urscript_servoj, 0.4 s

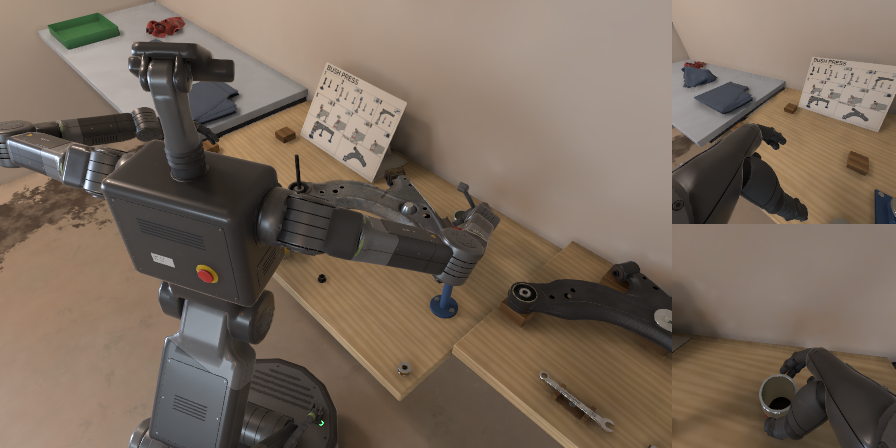R joints 45 56 -62 55 -79 18 -158, 594 -475 817, 34 51 -79, 83 -55 0, 65, tips 15 6 125, 23 86 125, 6 86 125, -10 40 66, -22 39 60. L joints 49 85 -62 123 52 -36 86, 441 299 991, 20 -54 -82, -94 -34 0, 88, tips 15 5 125, 24 -98 126, 7 -98 125, -10 -40 66, -21 -39 59. Torso joints 338. Base. Camera -579 -514 1833, 68 27 -68, 36 -93 -1
servoj([0.7886, 0.9787, -1.0836, 0.9621, -1.3731, 0.3157, -2.7564]) # right
rq_move(83) # right
set_thumb([0.015, 0.006, 0.125]) # right
set_index([0.023, 0.086, 0.125]) # right
set_middle([0.006, 0.086, 0.125]) # right
set_ring([-0.010, 0.040, 0.066]) # right
set_little([-0.022, 0.039, 0.060]) # right
servoj([0.8530, 1.4875, -1.0805, 2.1537, 0.9153, -0.6329, 1.4983]) # left
rq_move(21) # left
set_thumb([0.015, 0.005, 0.125]) # left
set_index([0.024, -0.098, 0.126]) # left
set_middle([0.007, -0.098, 0.125]) # left
set_ring([-0.010, -0.040, 0.066]) # left
set_little([-0.021, -0.039, 0.059]) # left
set_torso([0.338])
set_base([0.000, 0.000, 0.0000])

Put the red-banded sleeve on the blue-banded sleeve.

rq_move(117) # right
set_thumb([0.015, 0.010, 0.125]) # right
set_index([0.023, 0.077, 0.125]) # right
set_middle([0.006, 0.078, 0.125]) # right
set_ring([-0.009, 0.040, 0.066]) # right
set_little([-0.021, 0.039, 0.060]) # right
set_thumb([0.015, 0.006, 0.124]) # left
set_index([0.024, -0.098, 0.125]) # left
set_base([0.000, 0.000, 0.0002])
